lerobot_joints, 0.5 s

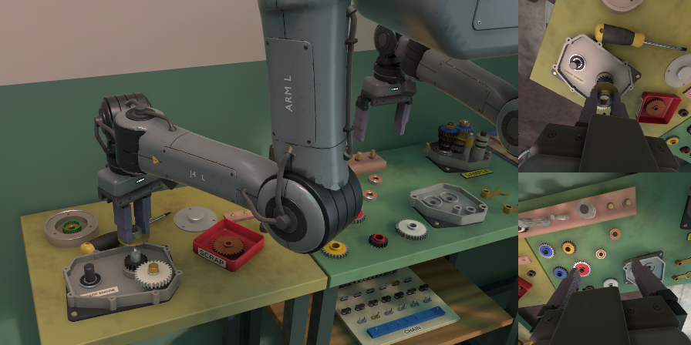R joints 0 -2 -1 101 -9 -101 10, 429 -221 156, 0 0 -100, 0 -100 0, 94. L joints -13 -8 27 107 -25 -92 22, 319 350 106, 0 0 -100, 42 -91 0, 26. Torso joints 646. Base. Camera -480 511 682, 78 -38 -50, -41 -91 5
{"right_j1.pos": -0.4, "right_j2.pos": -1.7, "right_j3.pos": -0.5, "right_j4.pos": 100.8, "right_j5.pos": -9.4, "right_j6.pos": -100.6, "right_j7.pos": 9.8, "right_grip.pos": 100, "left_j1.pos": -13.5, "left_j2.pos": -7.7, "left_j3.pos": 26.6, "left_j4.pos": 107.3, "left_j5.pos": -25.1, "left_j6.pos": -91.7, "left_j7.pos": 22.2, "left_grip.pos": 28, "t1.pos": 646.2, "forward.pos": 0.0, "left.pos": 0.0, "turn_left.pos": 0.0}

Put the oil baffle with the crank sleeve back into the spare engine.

{"right_j1.pos": -0.4, "right_j2.pos": -1.7, "right_j3.pos": -0.5, "right_j4.pos": 100.8, "right_j5.pos": -9.4, "right_j6.pos": -100.6, "right_j7.pos": 9.8, "right_grip.pos": 100, "left_j1.pos": -14.2, "left_j2.pos": -4.9, "left_j3.pos": 24.1, "left_j4.pos": 102.0, "left_j5.pos": -23.8, "left_j6.pos": -86.5, "left_j7.pos": 23.9, "left_grip.pos": 0, "t1.pos": 646.3, "forward.pos": 0.0, "left.pos": 0.2, "turn_left.pos": 0.0}
